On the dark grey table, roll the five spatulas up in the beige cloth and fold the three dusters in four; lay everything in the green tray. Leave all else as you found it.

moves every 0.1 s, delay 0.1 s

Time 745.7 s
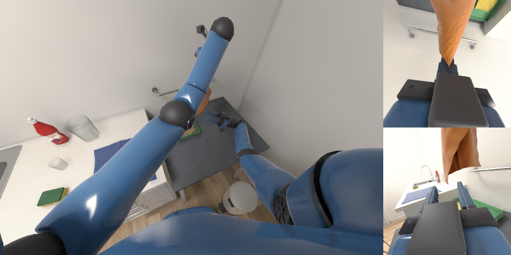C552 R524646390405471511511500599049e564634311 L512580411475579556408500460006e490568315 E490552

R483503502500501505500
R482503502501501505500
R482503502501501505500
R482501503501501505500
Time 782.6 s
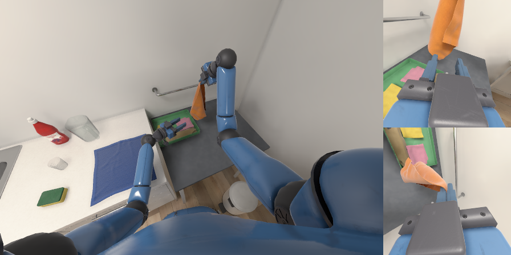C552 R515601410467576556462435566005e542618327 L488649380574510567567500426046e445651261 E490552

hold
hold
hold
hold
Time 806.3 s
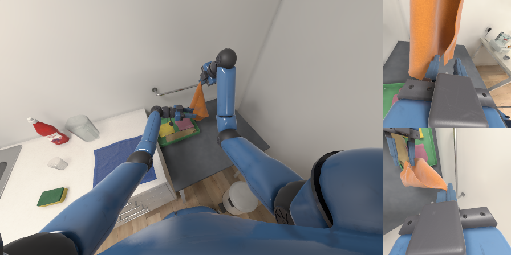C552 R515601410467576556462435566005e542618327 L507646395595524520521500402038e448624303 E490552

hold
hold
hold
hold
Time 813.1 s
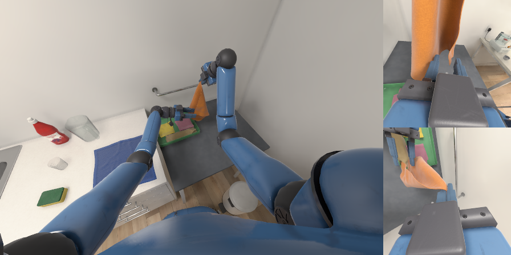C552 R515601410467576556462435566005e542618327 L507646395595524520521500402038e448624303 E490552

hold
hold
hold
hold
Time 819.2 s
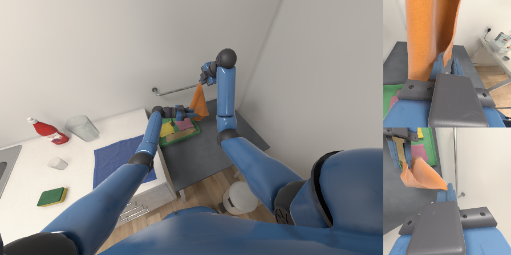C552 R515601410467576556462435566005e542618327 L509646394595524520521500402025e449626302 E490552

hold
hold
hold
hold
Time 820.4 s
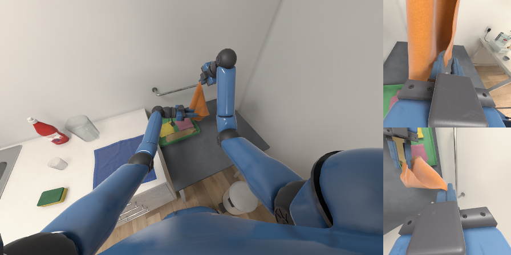C552 R515601410467576556462435566005e542618327 L509646394595524520521500402025e449626302 E490552

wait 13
L500500500500500500495
L502500500
L503500500
L502500500
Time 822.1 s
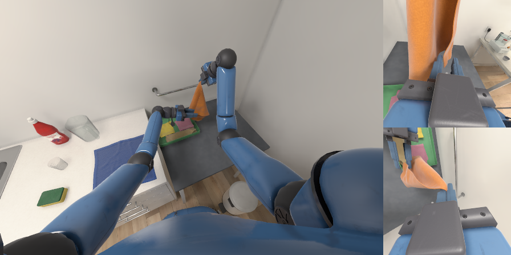C552 R515601410467576556462435566005e542618327 L509646394595524520521500402025e449626302 E490552

L501500500
L501499500500500500495
L500499500
L500500500500500500495
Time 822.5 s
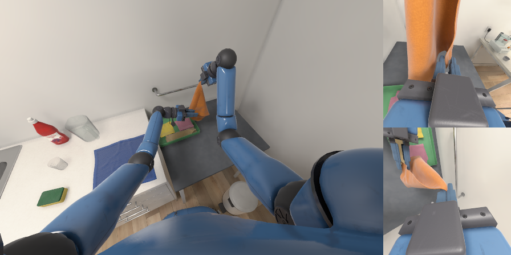C552 R515601410467576556462435566005e542618327 L510646394595524520521500402015e450625303 E490552

hold
L500499500500500500497
hold
L500500499500500500497
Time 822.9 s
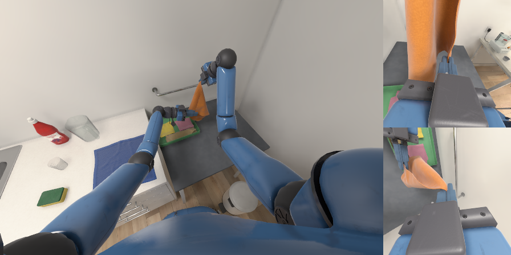C552 R515601410467576556462435566005e542618327 L510646394595524520521500402004e450625303 E490552

L500500499
hold
hold
hold
R502501499 L497499497500499503505
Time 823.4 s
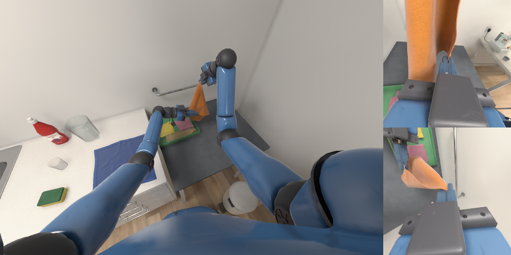C552 R515601410467576556462435566005e542618327 L510646394595524520521500402002e450625303 E490552

R504503498499500500500 L494499495500497506500
R506504497498500500500 L491498492500496509500
R508506496 L488498489501495512500
R509507496498500500500 L487497488501495513500
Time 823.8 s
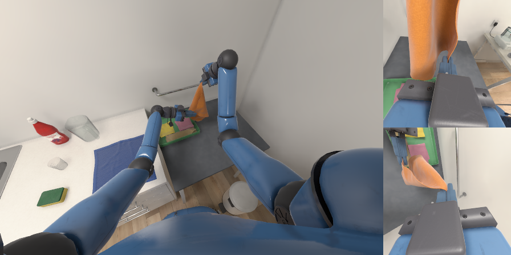C552 R517602409467577554463436567005e543618327 L507645391591535525525503403002e449630298 E490552

R509508495 L487497489500494512500
R508510495498499500500 L488497490500494512500
R507511496 L488498490501495513500
R508512496498500500500 L488498490501495513500
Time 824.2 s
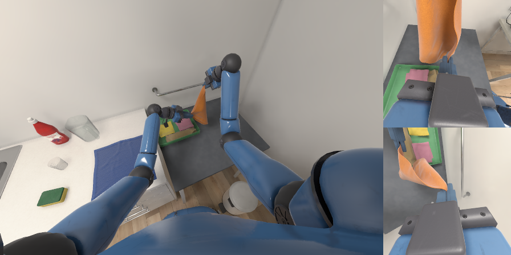C552 R521607408467579552462438569005e545621325 L501644387580551533533509406002e449636291 E490552

R508513495498500500500 L489498490500494513500
R507513495 L489498490500494513500
R506515494499500500500 L489498490501494513500
R506517494498499500500 L489500490501494513500
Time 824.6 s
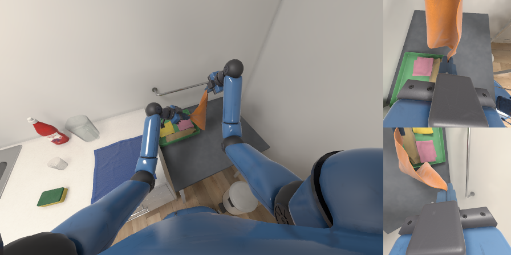C552 R524613406466580550462440570005e547624322 L496643382565565540538517409002e451638287 E490552

R506518494498499500500 L489500491500495513500
R506520494498500500500 L490501492500495513500
R505521494498500500500 L490502491500494513500
R505521494 L491502491500494513500
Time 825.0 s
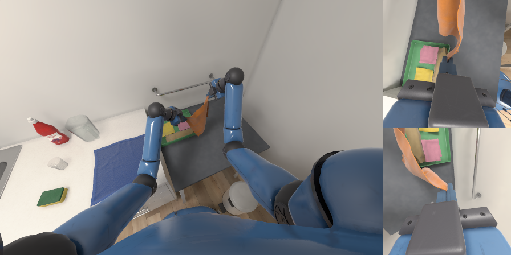C552 R527621403466581548461442572005e549629318 L491644378547576545541526413002e453640285 E490552

R505522493499500500500 L491501492501495512500
R504522493498500500500 L492502493501495512500
R503522493 L493503493500495512500
R503523493498499500500 L493503493500495511500
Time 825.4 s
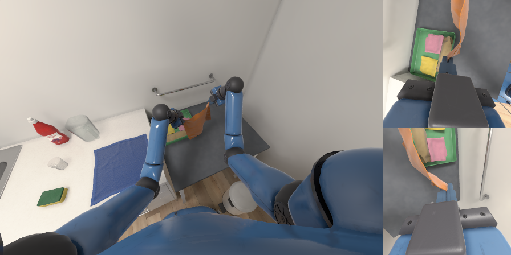C552 R528631400466582546461443573005e550634313 L487645375528583549543534416002e456641282 E490552

R503523493 L493503493500495511500
R502522494499500500500 L494503494501495511500
R502521494499500500500 L495502494501495510500
R501518494499500500500 L496501495500496508500
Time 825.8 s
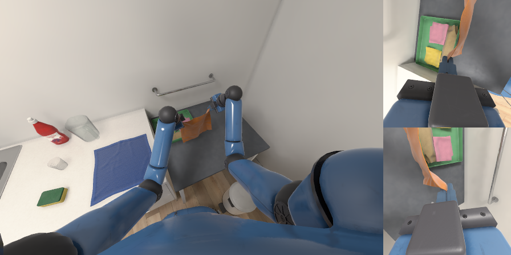C552 R529641397466583544461445574005e551638307 L484646372510586551543542420002e459642280 E490552

R501513495 L497501497500498506500
R500506498 L498501499500499504500
hold
hold
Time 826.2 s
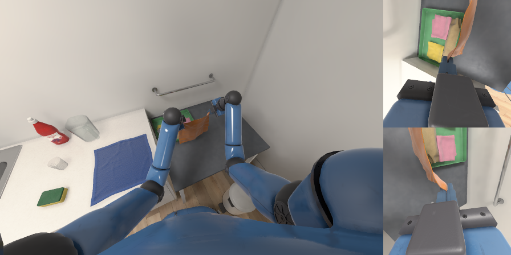C552 R530646396465583543461445574005e551640303 L483647371502586551542545421002e461642279 E490552

hold
hold
hold
hold
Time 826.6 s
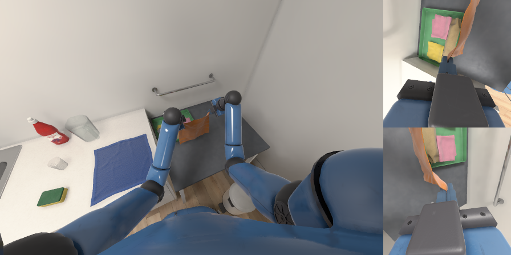C552 R530646396466583543461445574005e551640303 L483647371502586551542545421002e461642279 E490552

hold
hold
hold
hold
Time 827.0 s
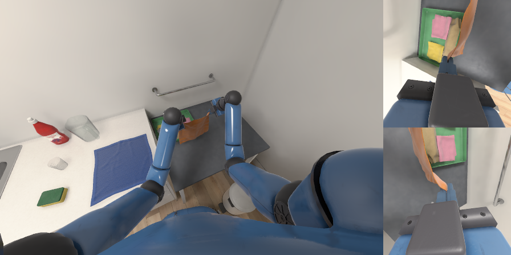C552 R530646396465583543461445574005e551640303 L483647371502586551542545421002e461642279 E490552

hold
hold
hold
hold
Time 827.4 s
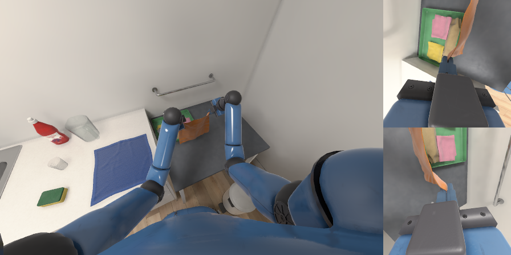C552 R530646396465583543461445574005e551640303 L483647371502586551542545421002e461642279 E490552

hold
hold
hold
hold
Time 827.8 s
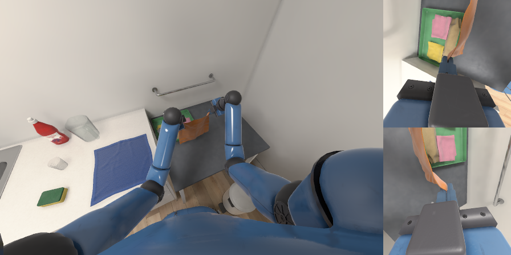C552 R530646396465583543461445574005e551640303 L483647371502586551542545421002e461642279 E490552

R501504499499500500500 L500504499
R501510499498499500500 L501510498499499501500
R501516499498499500500 L501515498498499502500
R502519498498500499500 L501518497498499502500
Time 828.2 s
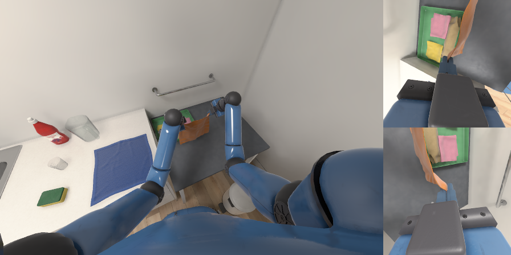C552 R530649396465584541460447575005e551641303 L483650371501587550542545421002e461642279 E490552

R505518494498500499500 L503518493498498502500
R506516489498499500500 L505516489499498502500
R507513485498500500500 L507513486499499502500
R509511484499500499500 L508512484499499502500
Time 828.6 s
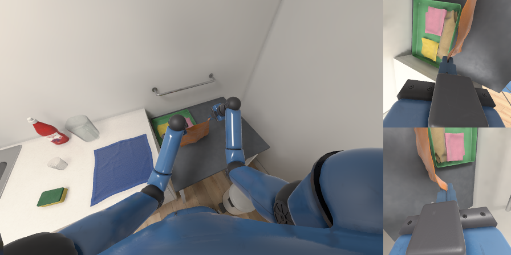C552 R532657392465586538459449576005e552643299 L485658367497588547542544421002e461644275 E490552

R509511484 L509510483499499502500
R509511483 L508510483
R509510483 L508510483499500501500
R509511484499500500500 L508511483
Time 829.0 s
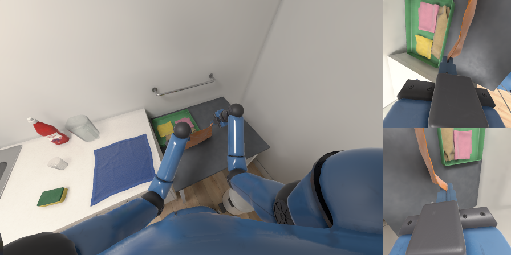C552 R536662385466586538459450576005e553646292 L489662360494589546542544421002e461647269 E490552

R508512484 L509512484499499500500
R508512484499500499500 L508512484499499500500
R508512485 L508512484499500500500
R508512485499500500500 L508513485499500500500
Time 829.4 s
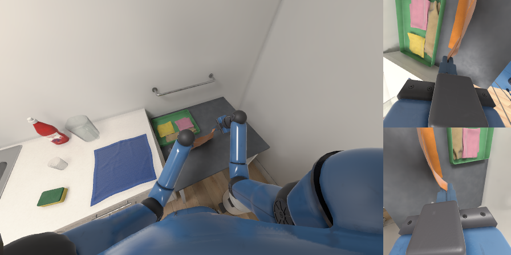C552 R540667378467587537459451577005e554649285 L492668353494589545543543420002e461649264 E490552

R508512484498500500500 L509513485499500500500
R508513484 L508513484498500500500
R509513484499500499500 L508513484
R509513485499500499500 L508512485499500499500
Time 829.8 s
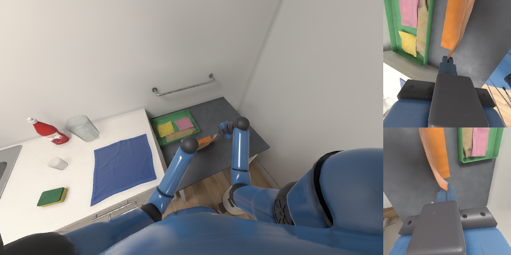C552 R543673371467587535459453578005e554651278 L496674346494590543543541419002e460650259 E490552

R508513485499500499500 L508513485498500499500
R508513484498500499500 L508513485
R508513485498500499500 L508513484498499500500
R508513485498500499500 L508513484
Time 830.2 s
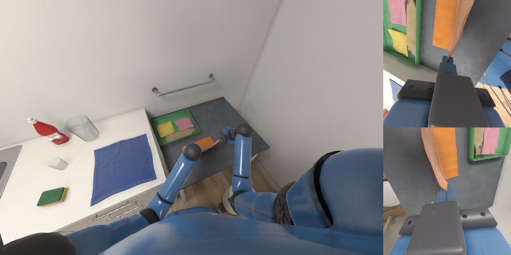C552 R547679364468589533458455579005e554653271 L500679339494591541543539419002e459652255 E490552

R508513485 L508513485498500500500
R508513485499500499500 L507513486498500499500
R506510488499500499500 L506510488
R504507491499500499500 L505507491499500500500
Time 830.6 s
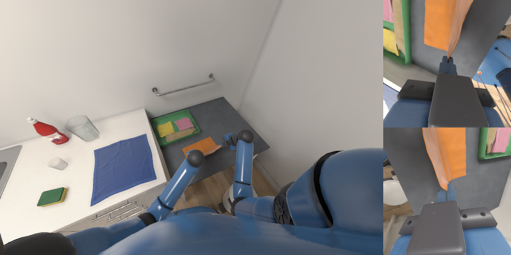C552 R551685358469590532457457580005e554654265 L503685333494592538544537418002e458652251 E490552

R502504495 L502504495
hold
L500500500
hold
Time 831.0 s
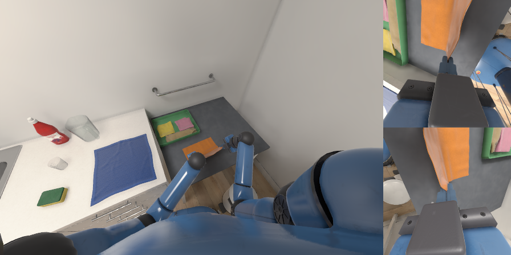C552 R551686356470590531457458580005e553654262 L504687331494593537544536418002e457653250 E490552

hold
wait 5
R499501503498501500500 L499500503499500499500
R498502506497501499500 L497502507498500499500
R497503510495501497500 L495503512497501499500
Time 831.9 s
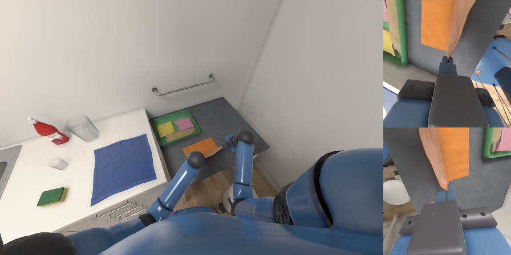C552 R551687357470591530458460581005e554654264 L504687332495593536544535417002e458653250 E490552

R496505513493501496500 L493503515497501498500
R495505514493501496500 L493504515496501498500
R494505513493501497500 L493504515496501498500
R494505513493501497500 L493505515495500497500
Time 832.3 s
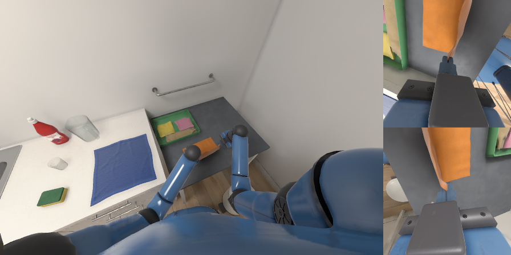C552 R549689363476595521457470585005e554653272 L501689338498595531543529415002e459652254 E490552

R494505513493500497500 L493506514494500497500
R493506514494500497500 L493506514494500497500
R493506514494500496500 L493506513493500497500
R493506513493500496500 L493506513493500496500
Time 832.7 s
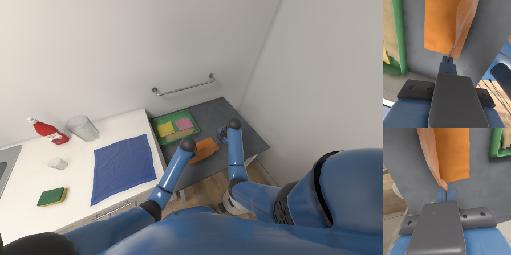C552 R546692369480597511456481588005e554650283 L498692345502597522544519412002e459650261 E490552

R493506513494500497500 L493506513494500496500
R494508513495500497500 L493508513495500497500
R494509512495500497500 L494509512495500498500
R494510511495500498500 L494511511495500498500
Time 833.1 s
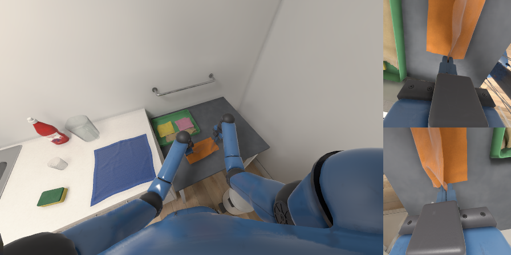C552 R543695375485599502455492589005e552646293 L495695350507599513545508411002e460647269 E490552

R494511511495500498500 L494511511495500497500
R494511512495500497500 L494511511495500497500
R494511511496500497500 L494511511495500498500
R495512511496500498500 L494511511496500498500
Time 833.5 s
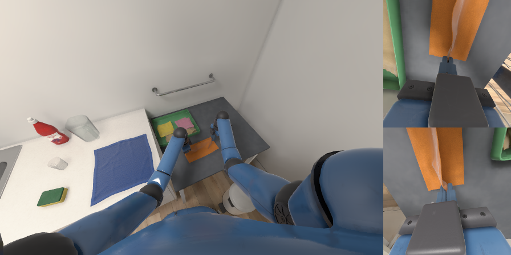C552 R541700380489599494455501589005e550641303 L492700355511599505545500411002e460644276 E490552

R495513510496500498500 L495512510497500498500
R495513510497500499500 L495513509497500498500
R495513509498500499500 L495513509497500498500
R496510507499500499500 L497511507498500499500
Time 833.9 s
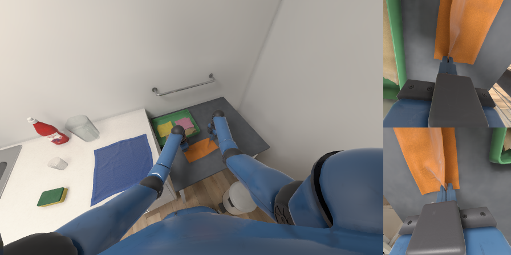C552 R538706384492599488455507589005e548634312 L490706360514599500545493411002e459640283 E490552

R498507505499500499500 L497508505
R499503502 L498503502499500500500
hold
hold
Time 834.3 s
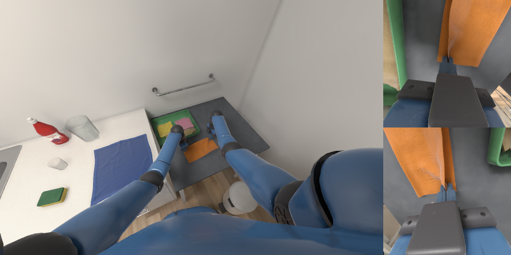C552 R538709386493599486455509589005e547629317 L489709362515599498545491411002e460638287 E490552

R500500500
hold
hold
hold
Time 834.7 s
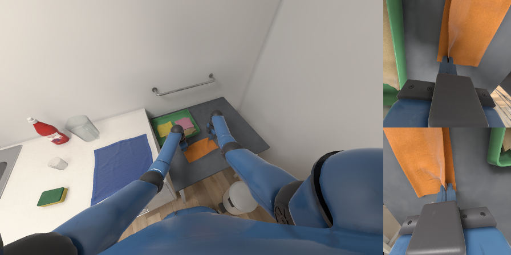C552 R537709386493599487455509589005e547629317 L489709362515599498545491411002e460638287 E490552

hold
R500499499500500500511 L500500500500500500514
hold
R500500500
hold
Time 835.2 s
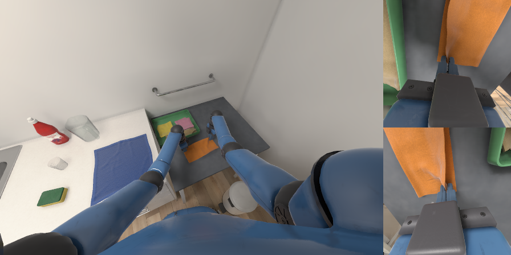C552 R537709386493599487455509589006e547629317 L489709362515599498545491411015e460638287 E490552

hold
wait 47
R500500501501500500500 L500499501501500500500
R499499502502500501500 L499499503503500501500
R497499505504500502500 L498500506504500502500
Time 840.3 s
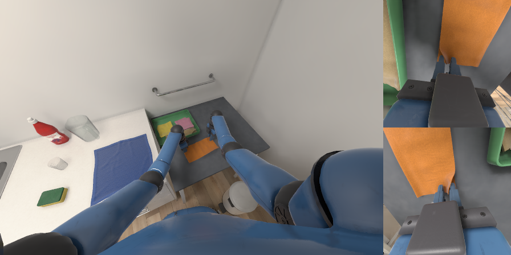C552 R538709386493599487455508589016e547629317 L489709362515599498545492411016e460638287 E490552

R496499508506501503500 L496500508506500503500
R495498509507501503500 L496498509507500503500
R495497509507500503500 L496497508507500503500
R496495506506499503500 L496495507506500503500
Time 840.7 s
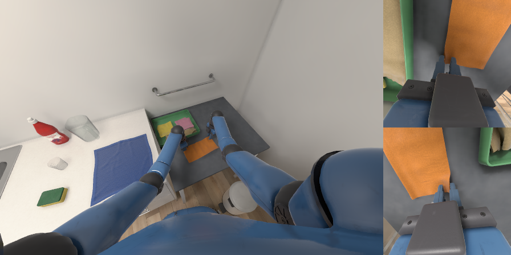C552 R536709390489599495456499590016e548632315 L487709365511599506545501411016e460639285 E490552

R498491504504500502500 L497492504504500502500
R500489502503500502500 L499489502503500502500
R500489501503500502500 L499489501503500502500
R500489500503500501500 L500489501503500501500
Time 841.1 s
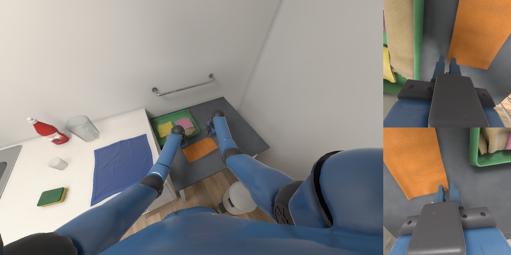C552 R535705392485599502455491589016e548634312 L486705368507599513545509411016e460640283 E490552

R499489500503500501500 L500488500502500501500
R499489500502500501500 L500488500502500501500
R500488500501500501500 L500489499502500501500
R501489499501500501500 L500490499
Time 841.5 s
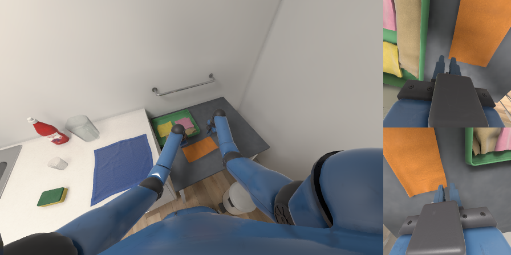C552 R535700392484598506456487589016e549637309 L486700368505598517545513411016e459641281 E490552

R501489499501500501500 L500489499501500501500
R500490499 L500490500
R500492500501500500500 L500493499501500500500
R500496500 L500495500501500500500
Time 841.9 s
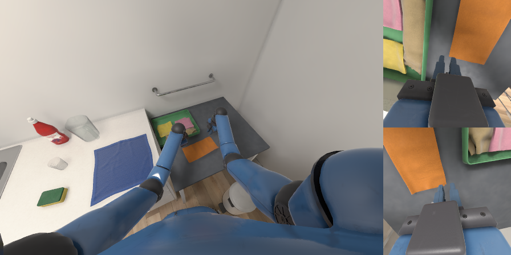C552 R535696392482598508456485589016e549638307 L486696367504598519544515412016e460642280 E490552

R500498500
hold
hold
R499499497500503500540 L499493500501499499500
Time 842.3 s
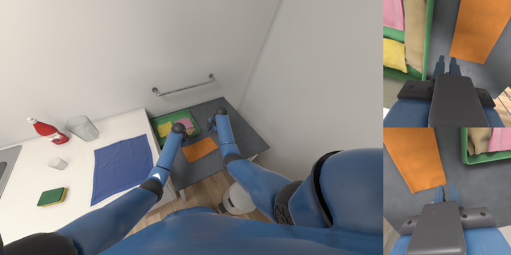C552 R535695392483598508456485588016e549638307 L486695367504598520544516412016e460642280 E490552

R498498494499507500540 L497486500503497498500
R497498491499511500540 L495479499504495497500
R496498489498514499540 L494474499505493496500
R495497488498516499540 L494472499506493495500
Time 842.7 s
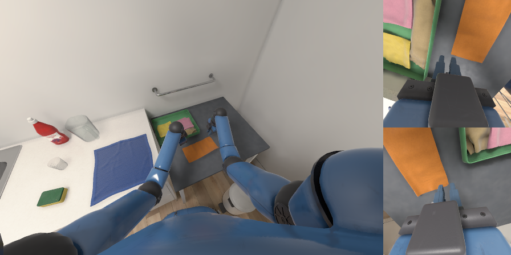C552 R534694389484598509467486594023e549640304 L484688367507597525550518415016e458643278 E490552

R495498489498516500540 L494472499506493495500
R496498489498515500540 L493472499506493495500
R496498488498515499527 L493471500506493495500
R496497488498515499500 L493471500505493495500
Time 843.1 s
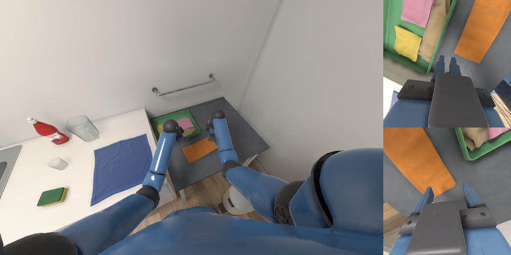C552 R532693384487599510491489599081e548642300 L481675367511593535560522423016e456646274 E490552

R496497488497515499500 L493471500505492495500
R496498489497516499500 L492473500506492495500
R495500488498516500500 L491475499506493496500
R495502487498515500500 L489478498506493495500
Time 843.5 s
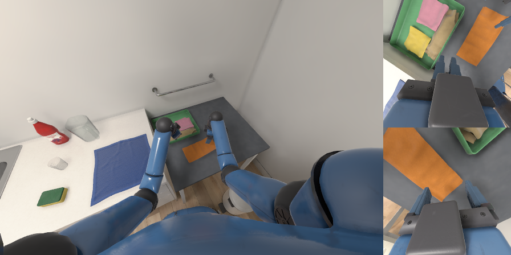C552 R530692379491599509515493599086e546644296 L478663367513589544571523433016e454647272 E490552

R495503488498515499500 L487481497506492495500
R495503488498515499500 L486483497506492495500
R494503487498515499500 L486483497507492495500
R494504487498515499500 L486483497507492495500
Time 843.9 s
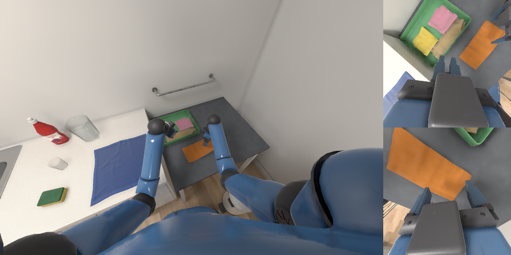C552 R528693373494599508538495593086e546647291 L472654366514583554580523444016e452648269 E490552

R495504487498515500500 L485483498506492495500
R495503487498515500500 L485483497506492494500
R495504487497515499500 L485483497507492495500
R495504487497515499500 L485483497507492495500
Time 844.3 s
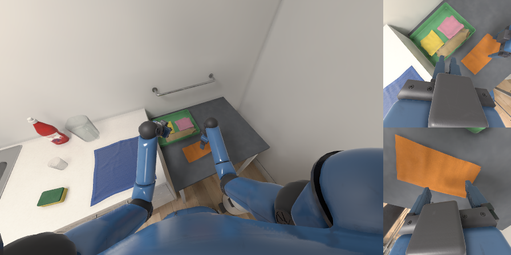C552 R525695367496600506558497581086e545648287 L466646365513576564588521457016e450650265 E490552

R494503488498516500500 L485482497506492495500
R494504488498516500500 L485482497506492495500
R495505488498514499500 L485483497507492495500
R497507491498511499500 L484485497508491494500
